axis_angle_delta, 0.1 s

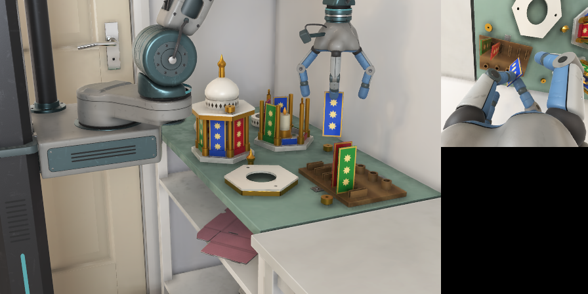R 556 -148 982, 0 0 -100, 54 84 0, 0, tips 0 -9 158, 64 0 158, 0 9 157, -64 0 157. Base. Camera -173 -1286 1304, 34 88 -33, 93 -37 -1

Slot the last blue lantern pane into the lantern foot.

position: 0.4 1.4 0.4; rotation: 0.00 0.00 -1.00 9.0; gripper: 0.1; thumb: 0.0 0.4 -0.2; index: 0.0 0.0 0.0; middle: 0.0 -0.6 -0.3; ring: 0.0 0.0 0.0
base: 0.0 0.0 0.0
